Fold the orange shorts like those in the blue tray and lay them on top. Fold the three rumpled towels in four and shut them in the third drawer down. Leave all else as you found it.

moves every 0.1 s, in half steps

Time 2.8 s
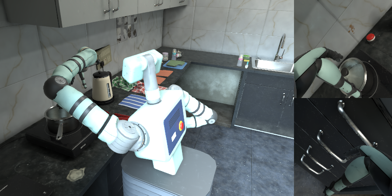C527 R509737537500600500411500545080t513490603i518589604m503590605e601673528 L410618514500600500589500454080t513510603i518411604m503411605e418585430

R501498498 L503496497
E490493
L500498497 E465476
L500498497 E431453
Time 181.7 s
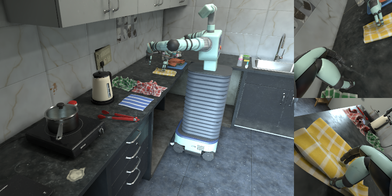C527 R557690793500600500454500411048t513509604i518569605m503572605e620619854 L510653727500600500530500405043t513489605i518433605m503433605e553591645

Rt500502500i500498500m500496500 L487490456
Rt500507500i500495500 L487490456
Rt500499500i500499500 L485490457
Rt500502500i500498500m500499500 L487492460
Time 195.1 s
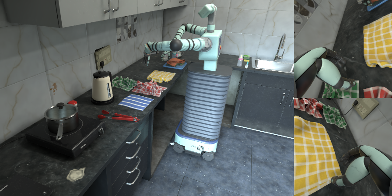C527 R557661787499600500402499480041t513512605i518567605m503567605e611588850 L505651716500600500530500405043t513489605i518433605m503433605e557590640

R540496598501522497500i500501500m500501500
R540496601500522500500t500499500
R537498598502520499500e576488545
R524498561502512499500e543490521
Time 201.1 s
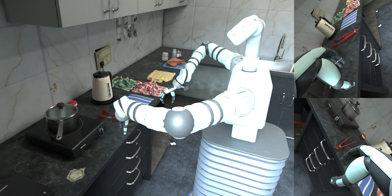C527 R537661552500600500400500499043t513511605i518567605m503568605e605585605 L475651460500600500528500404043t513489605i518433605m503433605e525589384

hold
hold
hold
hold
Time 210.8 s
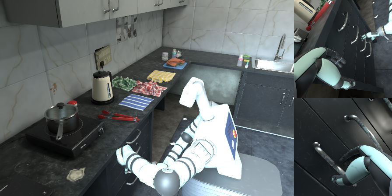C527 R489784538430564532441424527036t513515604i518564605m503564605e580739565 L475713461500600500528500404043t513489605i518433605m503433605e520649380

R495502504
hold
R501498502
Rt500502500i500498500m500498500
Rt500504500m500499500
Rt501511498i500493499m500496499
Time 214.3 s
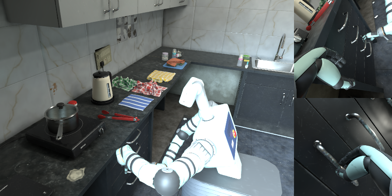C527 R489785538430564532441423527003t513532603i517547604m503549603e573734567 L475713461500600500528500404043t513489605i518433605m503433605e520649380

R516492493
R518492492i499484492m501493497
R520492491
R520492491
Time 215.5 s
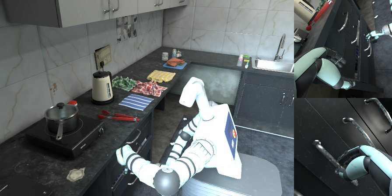C527 R496785535431564532441424527002t515532603i524546604m504548603e577737568 L475713461500600500528500404043t513489605i518433605m503433605e520649380

R516492491i493484491
R514492492
R514492492
R516492493t504524487i498485492
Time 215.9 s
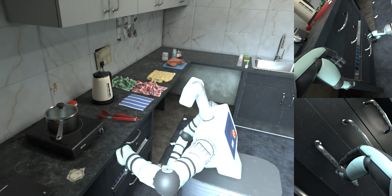C527 R498785534431565532441424527002t513532603i517547604m504548604e579737568 L475714461500600500528500404043t513489605i518433605m503433605e520649380

R517492495
R517492495
R516492493
R515492494
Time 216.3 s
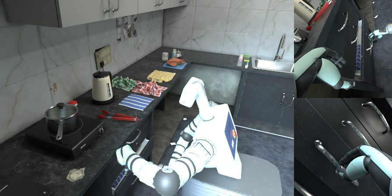C527 R501785533431564532441424527002t514532603i518547604m504548604e580738568 L475713461500600500528500404043t513489605i518433605m503433605e520649380

R515492494e499500503
R516492493
R516490493
R515490494
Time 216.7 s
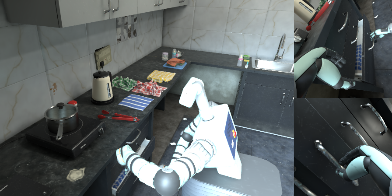C527 R503785532431565532441424527002t514532603i518547604m504548604e581739568 L475713461500600500528500404043t513489605i518433605m503433605e520649380

R515492494
R516492493
R516492493
R516492493
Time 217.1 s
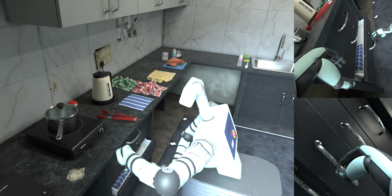C527 R505785531431564532441424527002t514532603i518547604m504548603e582739568 L475713461500600500528500404043t513489605i518433605m503433605e520649380

R516492493
R516492493
R516492493
R516492493
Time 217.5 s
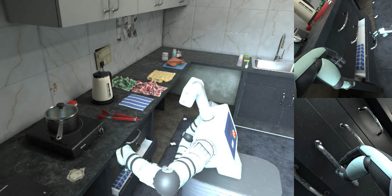C527 R508785530431565532441424527002t514532603i518547604m504548604e584740568 L475713461500600500528500404043t513489605i518433605m503433605e520649380

R515492494
R515492494
R516492493
R516492493
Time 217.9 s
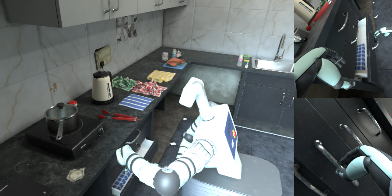C527 R510785529431564532441424527002t514532603i518547604m504548604e586741567 L475714461500600500528500404043t513489605i518433605m503433605e520649380

R516492493
R516492493
R516492493
R515492494
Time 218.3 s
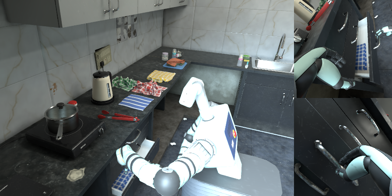C527 R512785528431565532441424527002t514532603i518547604m504548604e587742567 L475713461500600500528500404043t513489605i518433605m503433605e520649380

R515492494
R516492493
R516492493
R516492493e500500500
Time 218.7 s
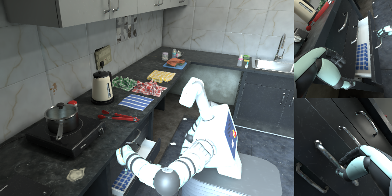C527 R514785527431564532441424527002t514532603i518547604m504548604e589742567 L475713461500600500528500404043t513489605i518433605m503433605e520649380

R516492493
R516492493
R516492493
R516492493
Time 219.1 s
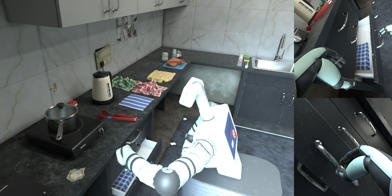C527 R517785525431564532441424527002t514532603i518547604m504548604e590742567 L475713461500600500528500404043t513489605i518433605m503433605e520649380

R515492494
R515492494
R516492493
R516492493
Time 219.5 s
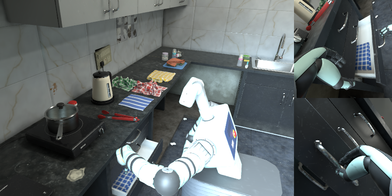C527 R519785525431565532441424527002t514532603i518547604m504548604e591743566 L475713461500600500528500404043t513489605i518433605m503433605e520649380

R516492493
R515492494t504523489i498485493m500493496
R516492493
R516492493
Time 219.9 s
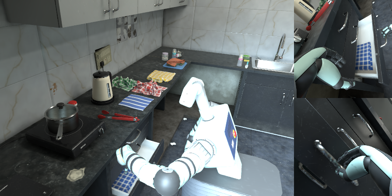C527 R521785524431564532441423527002t514532603i523546604m504548603e593744566 L475713461500600500528500404043t513489605i518433605m503433605e520649380

R516492491t503524488i493484491
R516494491
R516494491
R516492493t504524488i497485493
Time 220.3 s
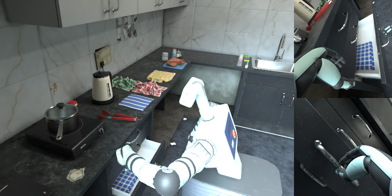C527 R524785522431565532441424527002t513532603i518546604m503548603e594744565 L475714461500600500528500404043t513489605i518433605m503433605e520649380

R515492494
R515492494
R516492493
R516492493
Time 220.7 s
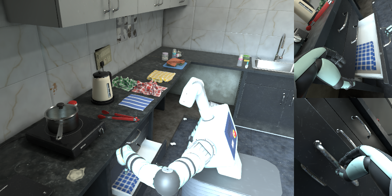C527 R526785521430564532441424527002t514532603i518546604m503548603e596745565 L475713461500600500528500404043t513489605i518433605m503433605e520649380

R515492494
R511492495
hold
hold
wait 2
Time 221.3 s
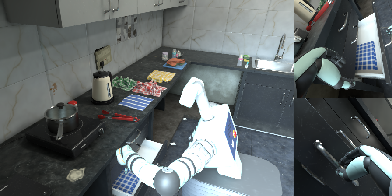C527 R527785521431564532441424527002t514532603i518546604m503548603e597745564 L475713461500600500528500404043t513489605i518433605m503433605e520649380

B499500500
B498500500
B497500500
B495500500
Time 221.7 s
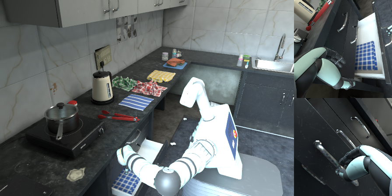C527 R528785520431564532441424527002t514532603i518546604m503548603e598745564 L476714460500600500528500404043t513489605i518433605m503433605e521649380

B494500500
B494500500
B493500500
B492500500
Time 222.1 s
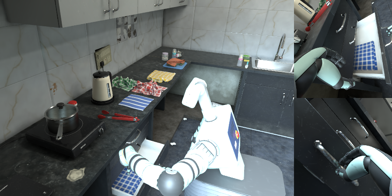C527 R531785519431564532441424527002t514532603i518546604m503548603e600745563 L478714459500600500528500404043t513489605i518433605m503433605e523649379

B491500500
B490500500
B489500500
B488500500
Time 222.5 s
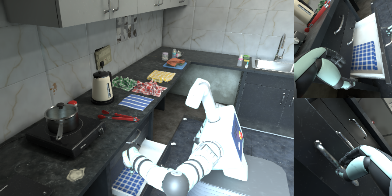C527 R535785517431564532441424527002t514532603i518546604m503548603e604745561 L483713457500600500528500404043t513489605i518433605m503433605e527649377

B487500500
B487500500
B486500500
B485500500
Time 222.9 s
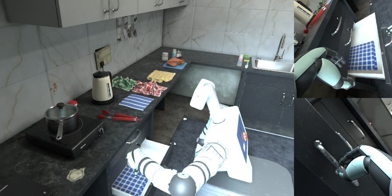C527 R541785515431564532441424527002t514532603i518546604m503548603e610745559 L488714455500600500528500404043t513489605i518433605m503433605e533649375

B485500500
B485500500
B485500500
B484499500
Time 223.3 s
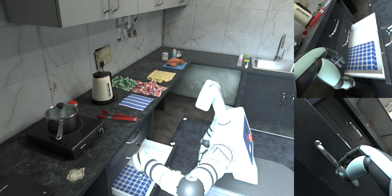C527 R547785512431564532441424527002t514532603i518546604m503548603e616745556 L494713452500600500528500404043t513489605i518433605m503433605e539649372

B483499500
B483500500
B484500500
B484500500
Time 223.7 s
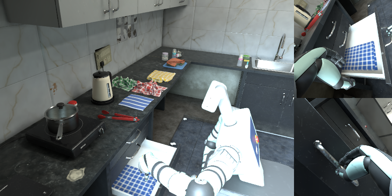C527 R554785509431564532441424526002t514532603i518546604m503548603e623745553 L501713449500600500528500404043t513489605i518433605m503433605e546649369

B483500500
B483500500
B483500500
B484500500
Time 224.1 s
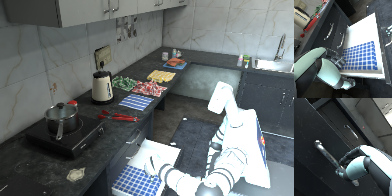C527 R561785506431564532441424527002t514532603i518546604m503548603e630745550 L508713446500600500528500404043t513489605i518433605m503433605e553649366

B484500500
B485500500
B485500500
B485500500
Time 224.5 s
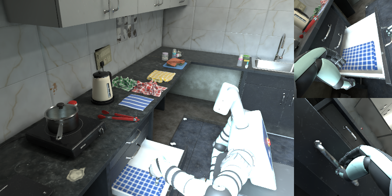C527 R567785503431564532441424527002t513532603i518546604m503548603e636745547 L514714443500600500528500404043t513489605i518433605m503433605e559649363

B486500500
B487499500
B487499500
B488500500
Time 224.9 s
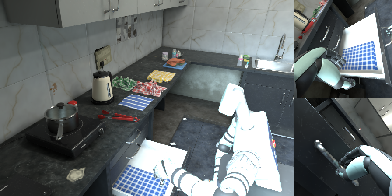C527 R572785501430564532441424527002t514532603i518546604m503548603e641745545 L520713441500600500528500404043t513489605i518433605m503433605e565649361

Rt505524488i498484491 B489500500
B489500500
B490500500
B491500500
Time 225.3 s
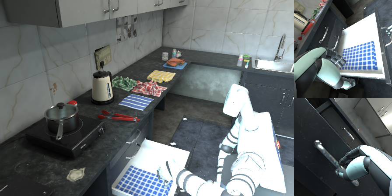C527 R577785499431564532441424527002t514532603i518546604m503548603e646745543 L524713439500600500528500404043t513489605i518433605m503433605e569649359

B492500500
B493500500
B494500500
B495500500
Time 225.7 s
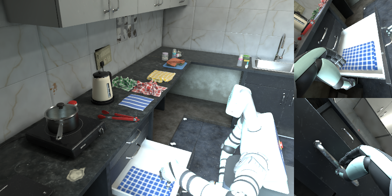C527 R579785498431564532441424527002t514532603i518546604m503548603e649745541 L527713438500600500528500404043t513489605i518433605m503433605e572649357

B497500500
B498500500
B498500500
hold
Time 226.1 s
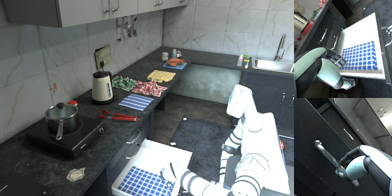C527 R580785497431564532441424527002t514532603i518546604m503547603e650745541 L528714437500600500528500404043t513489605i518433605m503433605e573649357

hold
hold
R503496501
B498500500
R502496499t505526488i498484492m501493497 B494500500
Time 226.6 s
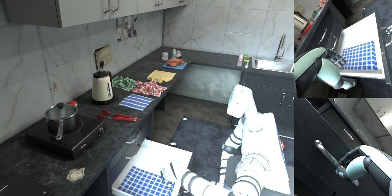C527 R580785497430564532441424527001t514533603i518546604m503548603e650745541 L528714437500600500528500404043t513489605i518433605m503433605e573649357

B491500500
B490500500
Rt504524488i497481490 B489500500
B491500500
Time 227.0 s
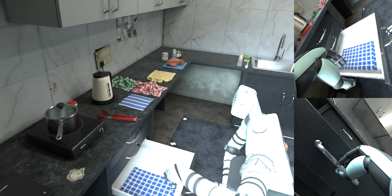C527 R585785495430564532441423527001t514533603i519546604m505548603e654745539 L533713435500600500528500404043t513489605i518433605m503433605e577649355

B494500500
hold
hold
hold
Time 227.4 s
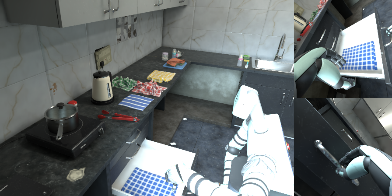C527 R586785495430564532441424527001t514533603i518546604m505547603e655745538 L533714435500600500528500404043t513489605i518433605m503433605e579649354

Ri498482491
hold
hold
R503496501499500498500t504522490i498484492m500494497
R501496502498500496500t502511496i499493497m500497499
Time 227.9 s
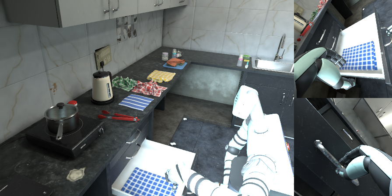C527 R586785495431565532441424527001t514533603i519546604m505547603e655745538 L534713435500600500528500404043t513489605i518433605m503433605e579649354

R502496499498500496500t500499500i499500500m500501500
R502496499498498496500i499501500
R502496499498498496500t500499500i500501500m500501500
R501496502500500496500t500501500
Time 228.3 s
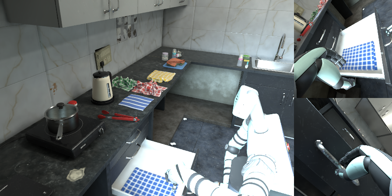C527 R586785495433568530438426527005t514531604i518548605m505549604e655745539 L534713435500600500528500404043t513489605i518433605m503433605e579649354

R501496502500500496500t500499500i500501500m500502500
R502496499498498496500t500497500i500503500m500503500
R502496499498498496500t500489500i500509501m500510501
R501496502498500496500t500494500i500504500m499504501
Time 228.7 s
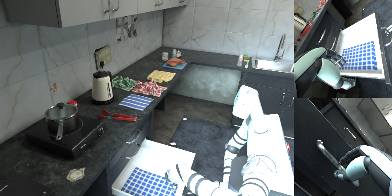C527 R586785495435570529435429527016t514525604i518553605m505555604e655744540 L534713435500600500528500404043t513489605i518433605m503433605e579649354

R501496502498500496500t499492500i500508500m499508501
R501496502498500496500t499497500i500504500m499504500
R501496502498500496500t499493501i500509501m500509501
R500496500499498494500t500497500i500504500m500504500
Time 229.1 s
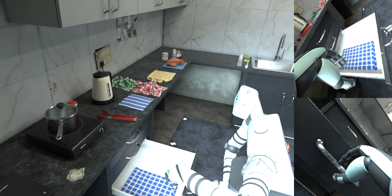C527 R586785495437573528433431528030t513519604i518560605m504562605e655744541 L534713435500600500528500404043t513489605i518433605m503433605e579649354

R500494500t500493500i500507500m500507500
R503494501498500496500t500489500i500511500m500511500
R504488505499496487500t500489500
R504480509498490481500t500492500i499507500m500506500
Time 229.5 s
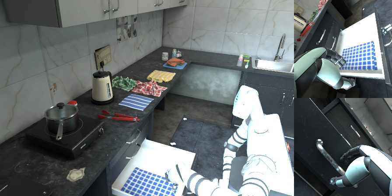C527 R586783495443578526427437526051t513508604i518571605m504573605e655743544 L534713435500600500528500404043t513489605i518433605m503433605e579649354

R506470515499488478500m500501500e482478547
R508460518501488478500
R509456520499488478500
R510456524499488478500t500501500
